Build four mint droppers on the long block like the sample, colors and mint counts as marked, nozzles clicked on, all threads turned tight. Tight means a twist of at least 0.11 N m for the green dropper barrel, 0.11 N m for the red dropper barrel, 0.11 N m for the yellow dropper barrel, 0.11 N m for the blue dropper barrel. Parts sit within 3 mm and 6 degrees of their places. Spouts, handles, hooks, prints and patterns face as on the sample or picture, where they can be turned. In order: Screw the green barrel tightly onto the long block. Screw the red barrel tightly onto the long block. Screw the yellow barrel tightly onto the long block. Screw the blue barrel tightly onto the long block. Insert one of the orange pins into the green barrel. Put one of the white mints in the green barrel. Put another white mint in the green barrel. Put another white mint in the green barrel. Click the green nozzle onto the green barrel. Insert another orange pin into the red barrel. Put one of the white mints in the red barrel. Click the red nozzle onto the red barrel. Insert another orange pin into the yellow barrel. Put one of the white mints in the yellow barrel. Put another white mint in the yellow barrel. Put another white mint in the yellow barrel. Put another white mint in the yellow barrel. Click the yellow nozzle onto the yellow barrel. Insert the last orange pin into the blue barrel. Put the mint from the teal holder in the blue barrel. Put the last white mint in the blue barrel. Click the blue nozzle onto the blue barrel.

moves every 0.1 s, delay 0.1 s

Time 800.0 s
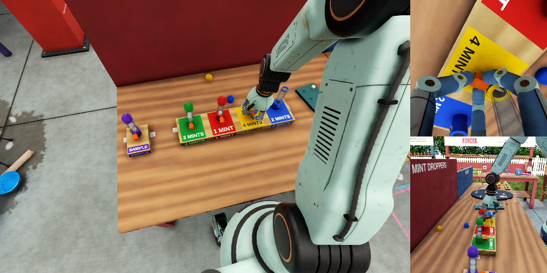C562 R548655360498600508474492596014t500485645i514507645m487507645e548521305 E486562

R500500502500501500500
hold
hold
Rt500506497i490496495m509495495
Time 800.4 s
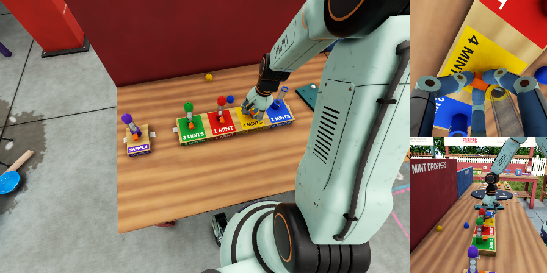C562 R548655360498600507475492596014t500484645i514507645m487507645e548522306 E486562

R500499501t500502499i496499499m503498499
Rt500499500i501501500m499501500
R500498500t500497500i503502500m497502500
R501490498t500496500i503503500m496503500
R503479494t500501500i500501500m500501500
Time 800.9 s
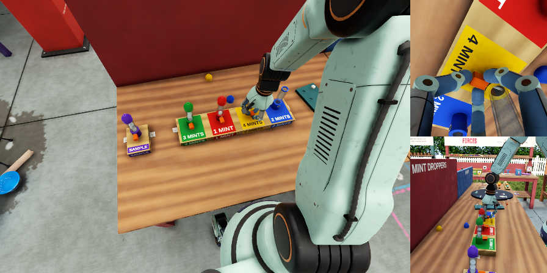C562 R548654360498600508475492596020t500481646i516508645m485508645e548521305 E486562

R506462489t500498500i502502500m498502500
R511448487499500500500i502502501m497502501
R521444491498500500500t500497501i503502501
R533447499t500498501i502502501
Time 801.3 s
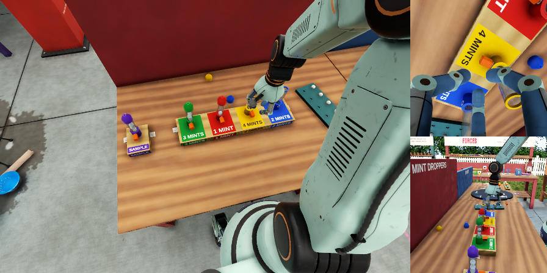C562 R552636356498600507475492596026t500479646i518510646m482510646e549513293 E486562

R544462512498500499500t500498501
R553478523498500499500m499501500
R556495530498500499500
R556507534
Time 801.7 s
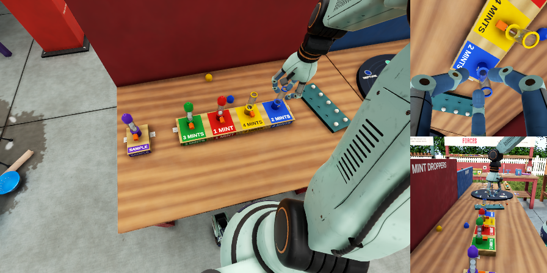C562 R572621362498600505475495597029t500477647i520511646m481511646e554511287 E486562

R553516536499500499500
R551521537499500499500
R550526538499500499500
R548529538
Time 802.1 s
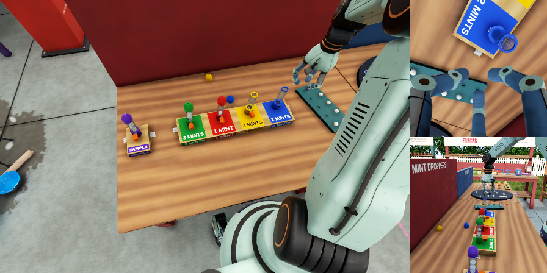C562 R595628378498600503474497597030t500477647i520511646m480511646e565522304 E486562

R546531538500500499500
R546532538499500499500
R544534538
R541534536500500499500
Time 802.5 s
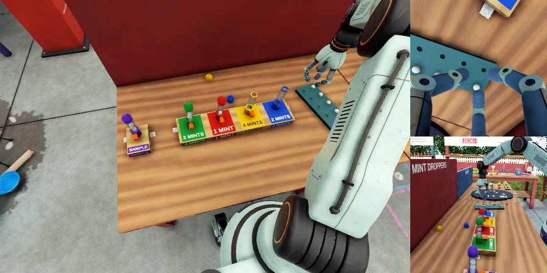C562 R615641394499600500474499597030t500477647i520511647m480511646e579542320 E486562

R533529529
R525523523
R516515515
R509510509500500499500
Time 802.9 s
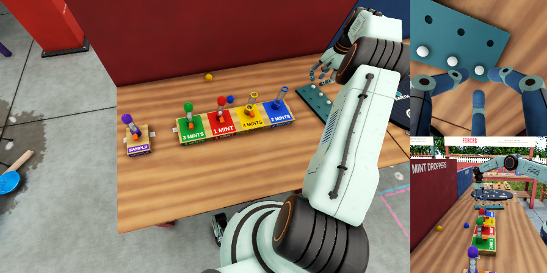C562 R629652406499600500474500597030t500477647i520511647m480511646e589569330 E486562

R504505505
hold
hold
hold
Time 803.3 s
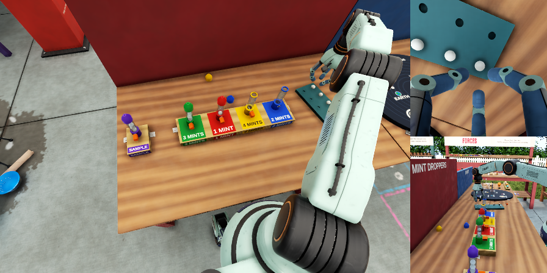C562 R630654407500600500474500597030t500477647i520511647m480511646e591578331 E486562

R498511500501500499500
R496521499
R496522499
R499517500t500505500i496498500m505497500
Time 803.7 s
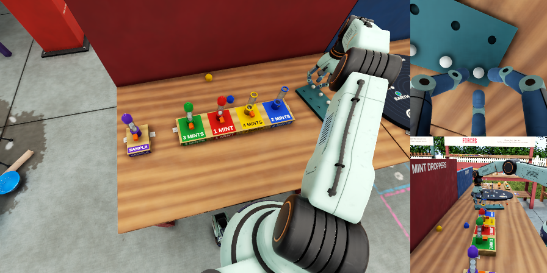C562 R629660407500600500474500597030t500477647i520511647m480511646e590577331 E486562

R500510500m508495500
R500505500t500506500i496497500m504498500
R500501500t500505500i496497500m504498500
Rt500505500i496497500m503498500
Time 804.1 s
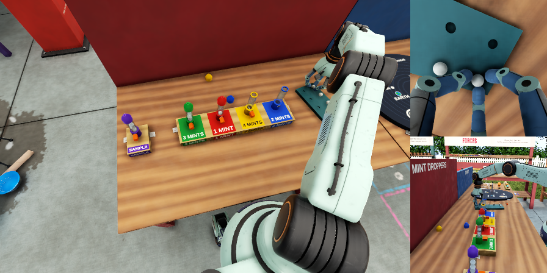C562 R629664407500600500474500597018t500483647i516509647m486508646e590579332 E486562

Rt500502499i498499499m503498499
Rt500505497i494497496m506496496
Rt500507495i491495494m510494493
Rt500507496m509494494
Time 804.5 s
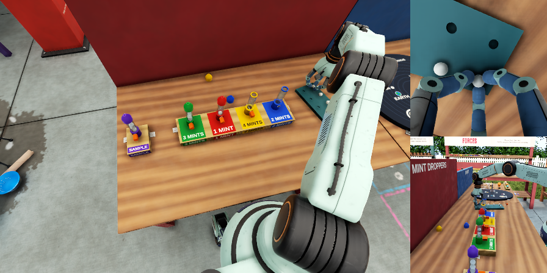C562 R629664407500600501474500597013t500485646i513507645m488507646e590579332 E486562

R500498500m509495495
R499490499t500505498i495497498m506496497
R494481497
R481470491
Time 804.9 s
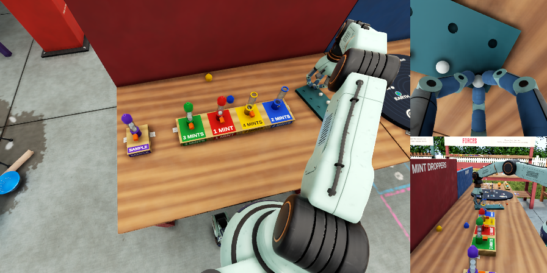C562 R629661407500600501474500597013t500485646i513507645m488507645e590577332 E486562

R467462485
R458460480
R453464478t500507497i493496496m508495496
R451467477t500508496i491496495m509494495
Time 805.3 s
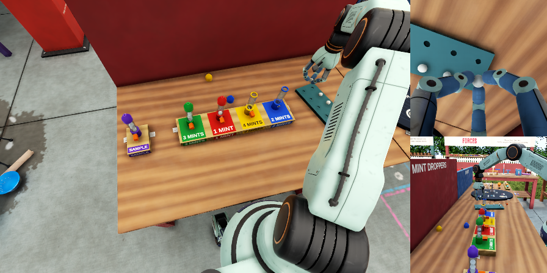C562 R614645400501600501474499597013t500485646i513507646m488507645e582554327 E486562

R449469476i491495495
R448472476
R447473476m510494495
R446475476
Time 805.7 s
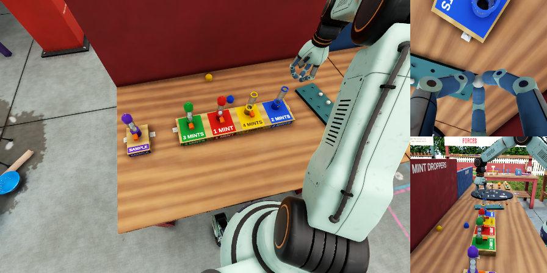C562 R592632389501600501474499597012t500485646i512507645m488507645e568533316 E486562

R446478476
R446481476
R445483475
R444490474499500501500
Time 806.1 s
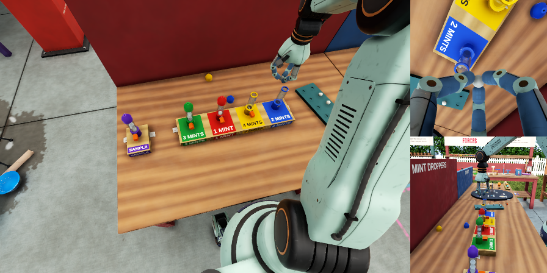C562 R568623378501600501474499597012t500485646i512507645m488507646e556520304 E486562

R445498475
R458512481
R473522489
R487523495t500506498i493496497m508494496
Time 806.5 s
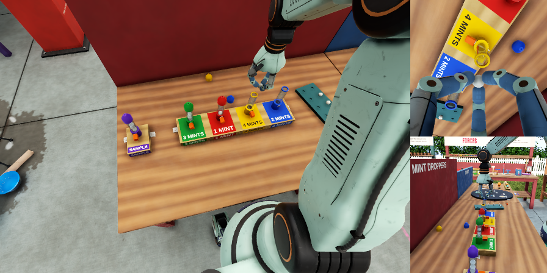C562 R548625369501600501474500597012t500485646i512507645m488507646e548515295 E486562

R496516499t500503498i496498498m504496497
R500509500t500501499i499499499m502499499
Rt500499500i501501500m499501500
Rt500498500i503502500m498502500
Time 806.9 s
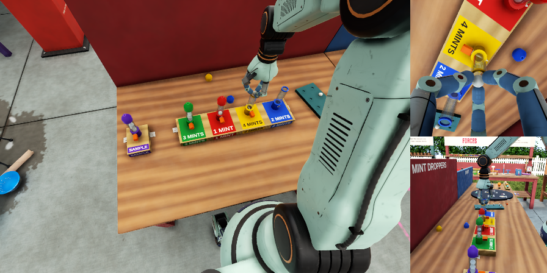C562 R546631368500600500474500597014t500484646i513507645m488507646e547516298 E486562

Rt500496500i504502500m496503500
Rt500494500i505503500m494504500
Ri504503501
Rm496502501
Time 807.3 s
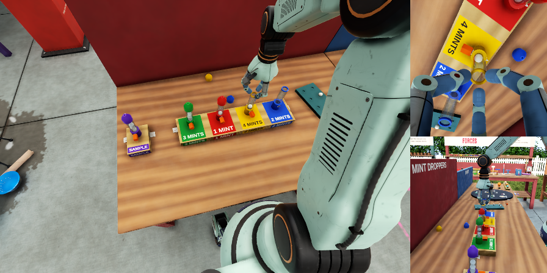C562 R546631368500600500474500597025t500479646i518510645m483511646e547516298 E486562

Rt500499501i502502501
hold
R500499500
R501491500
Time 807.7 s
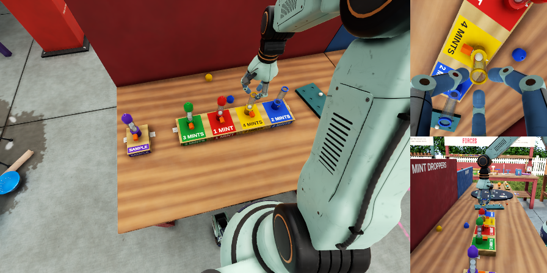C562 R546631368500600500474500597030t500477647i520512646m480512647e547516298 E486562

R505482502
R519478506
R535479511
R549488515
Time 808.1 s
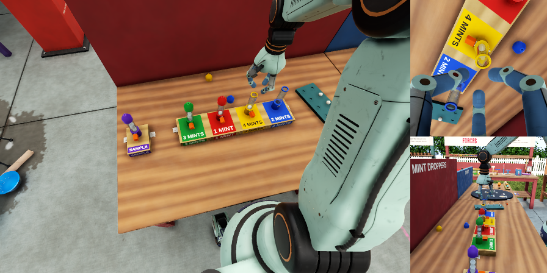C562 R552623370500600500474500597030t500477647i520512646m480512647e548515296 E486562

R557499518t500499500
R560507518
R559512518
R557516518
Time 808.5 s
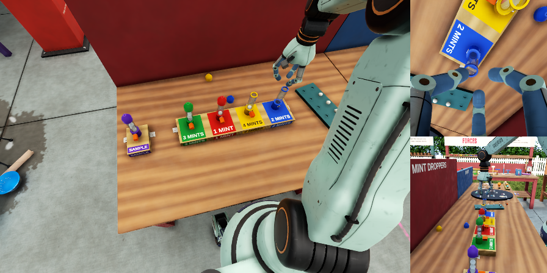C562 R576623377499600500474500597031t500476647i520512646m480512647e557519301 E486562

R557519518
R556521517
R556523517
R555525517500500499500
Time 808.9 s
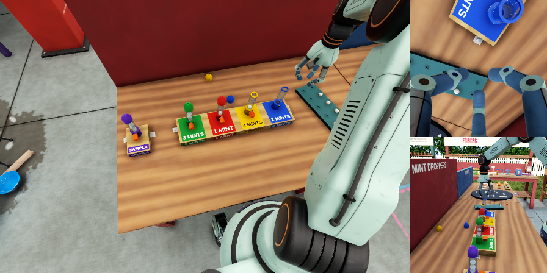C562 R601631385499600500474500597031t500476647i520512646m480512647e569529312 E486562

R554527517
R552531517
R549533515
R538531512
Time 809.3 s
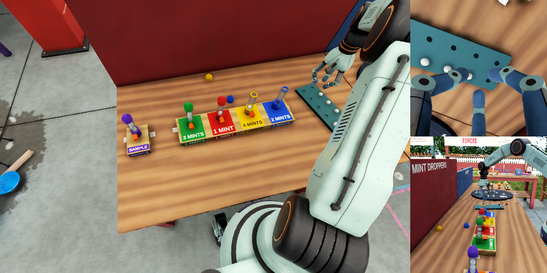C562 R625643392500600499474501597031t500476647i520512646m480512647e583547321 E486562

R525527508
R512519505
R505512502
hold
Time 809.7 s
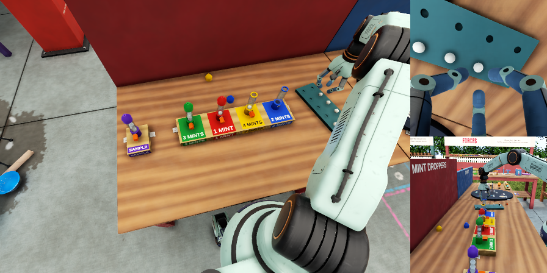C562 R634653395500600500474500597031t500476647i520512646m480512647e592561325 E486562

R500502500
hold
hold
R500510501
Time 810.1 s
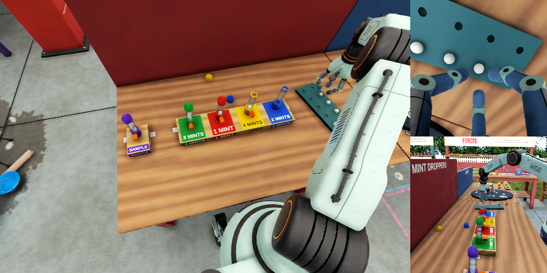C562 R635654395500600500474500597031t500476647i520512646m480512647e592562326 E486562

R500520501
R500522501500500501500
R500517501t500506500i495497500m504497500
R500510500i492495500
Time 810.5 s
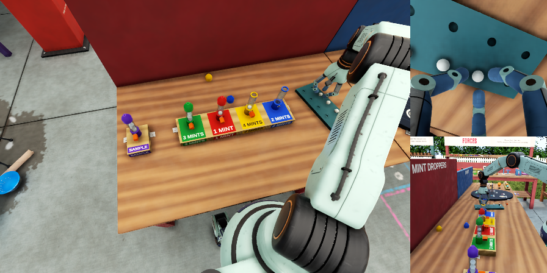C562 R634662395499600500474500597030t500477647i520512647m480512647e593566327 E486562

Rt500506500i496497500m505497500
Rt500506500i495497500m505497500
R500500500m505497500
Rt500503498i495497498m504498498
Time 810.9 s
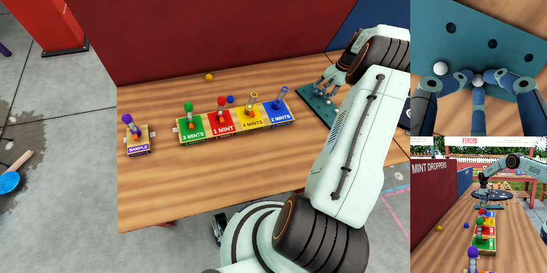C562 R634663396500600500474500597015t500484647i513508647m486508647e593567327 E486562

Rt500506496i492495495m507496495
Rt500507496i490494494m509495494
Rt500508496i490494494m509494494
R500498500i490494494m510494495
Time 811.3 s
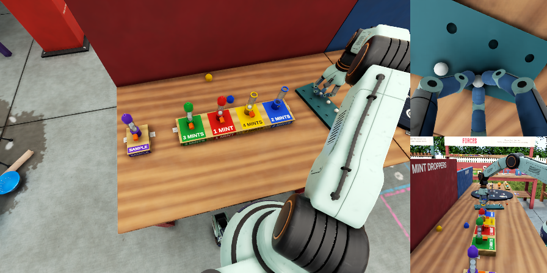C562 R634664396500600500474500597012t500486646i512507646m488507645e593567327 E486562

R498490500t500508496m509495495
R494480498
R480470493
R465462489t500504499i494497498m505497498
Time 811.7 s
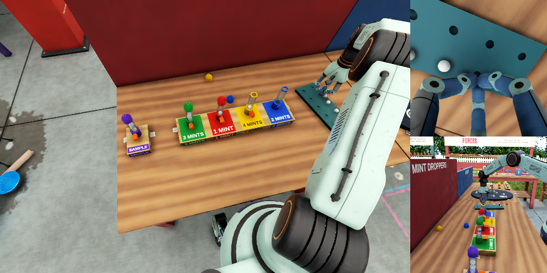C562 R632658395500600500474500597000t500491643i506503642m493504642e592564326 E486562

R455462486t500503499i495497498
R460471488t500495503i504503503m496503503
R479486494i506504504m496503504
Rm496503503
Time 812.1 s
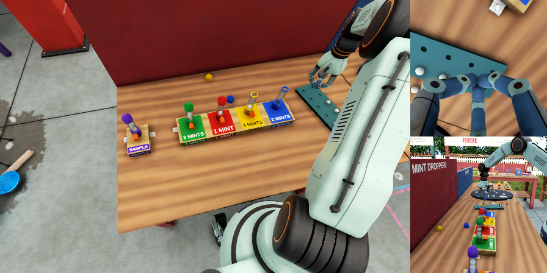C562 R616643390500600501474499597003t500489645i507504644m491505644e581544321 E486562

Rt500499501i503502501
R500500500500500500500
R500500500
hold
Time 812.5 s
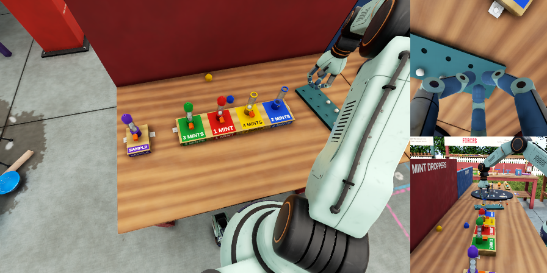C562 R616643390500600500474500597010t500487647i511507646m489506647e580543320 E486562

R500500500
hold
hold
hold
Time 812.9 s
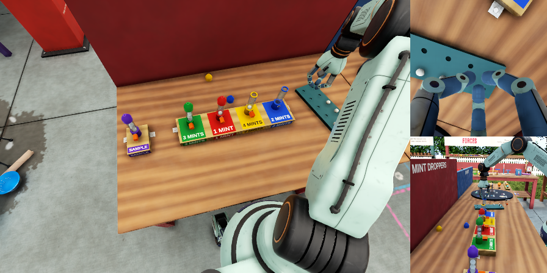C562 R616643390500600500474500597010t500487647i512507646m488507647e580543320 E486562

hold
hold
hold
hold
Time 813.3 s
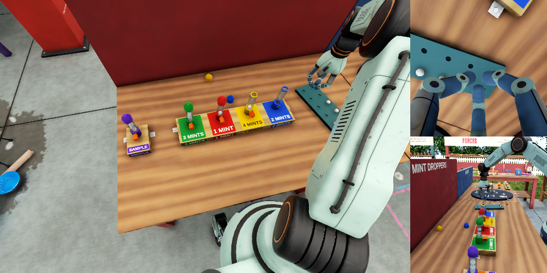C562 R616643390500600500474500597010t500487647i512507646m488507647e580543320 E486562

hold
hold
R508503498t500496500i503502500m497502500
R517508496t500490500i509505500m491505500
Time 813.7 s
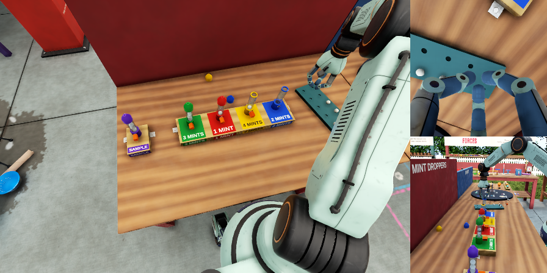C562 R616643390500600500474500597011t500487647i512507646m488507647e580543320 E486562

R531514492
R541518490
R542519490
R534516491
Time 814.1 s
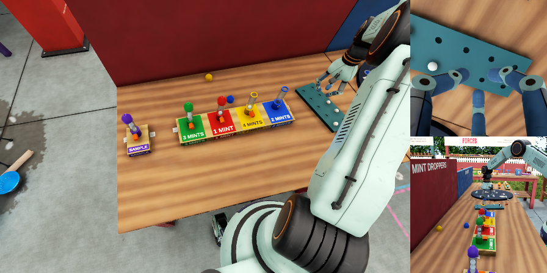C562 R630650386499600500474500597030t500477647i520511646m480511647e587548320 E486562

R524511493
R514506496
R506502499
R502500500
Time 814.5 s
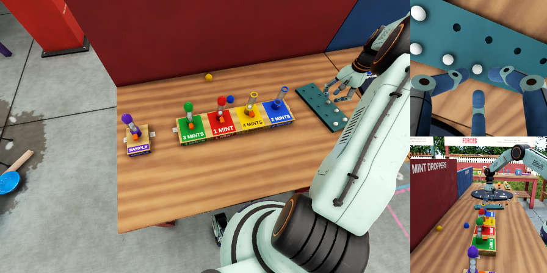C562 R640654384500600500474500597031t500477647i520512646m480512647e594554320 E486562

hold
hold
R500511500
R500522500
R500523501
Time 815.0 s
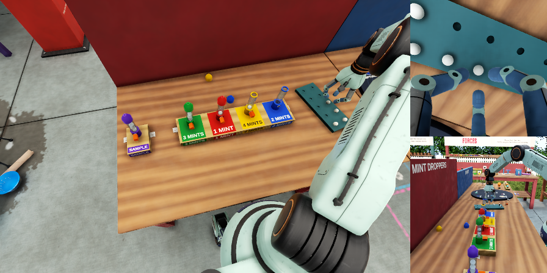C562 R640657384500600500474500597031t500477647i520512646m480512647e594555321 E486562

R501517501500500499500t500505500i495497500m505497500
R500510499i491495500m509495500
Rt500505500i494497500m505498500
R500500500t500505500i496498500m505497500
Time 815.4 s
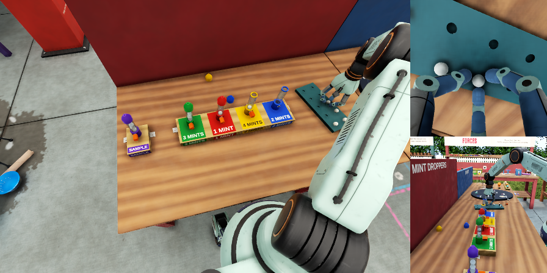C562 R640664384501600500474500597019t500481647i515509647m485509647e595559322 E486562

Rt500501500i499500500m501499500
Rt500503498i495497497m506496497
Rt500506497i491494495m510494495
Ri492495496m509495495
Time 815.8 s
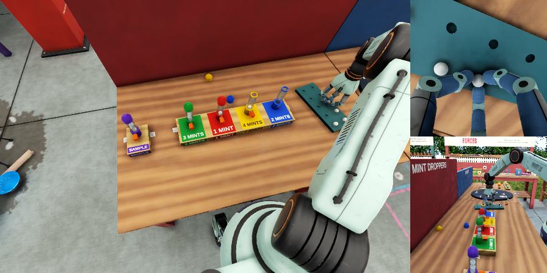C562 R640664384501600500474500597014t500484646i513507646m487507646e595559322 E486562

hold
R500498500
R499490500t500506497i492496496
R495478500i491496496
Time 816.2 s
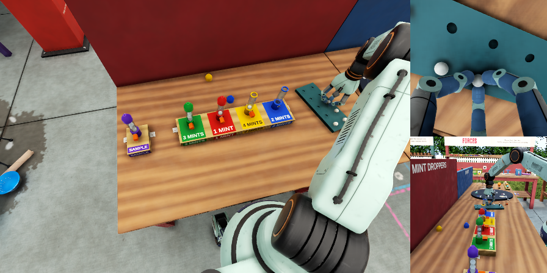C562 R640663384501600500474500597012t500485646i512506646m488506646e595559322 E486562

R482465497
R468456494m509495495
R456455493t500507497i491495495m510495495
R449460492t500508496i489494494m511494494
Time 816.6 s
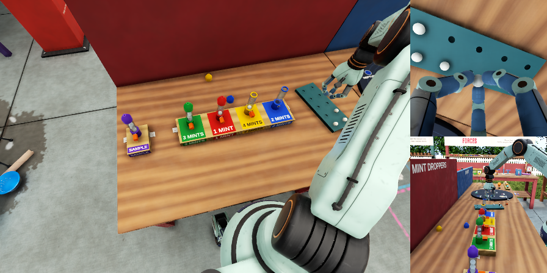C562 R630647382501600501474500597012t500485646i512507646m488507646e589547318 E486562

R445465491499500501500
R443469490
R440471490
R439474490
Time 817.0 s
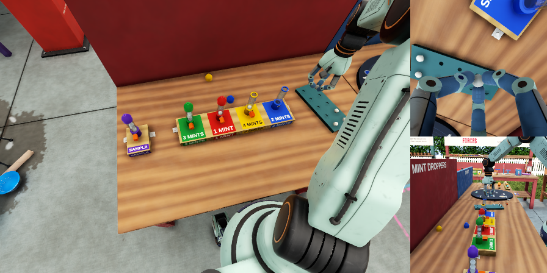C562 R606632378501600500474500597012t500485645i512507646m488506646e574530310 E486562

R439478490
R439480491
R437483490
R437487490
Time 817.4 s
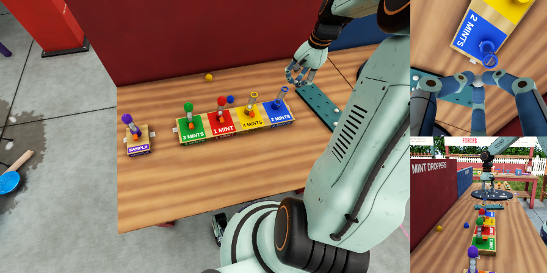C562 R579622373501600500474500597012t500485645i512507646m488506646e560519301 E486562

R436494490
R438502490
R451515492
R466525495
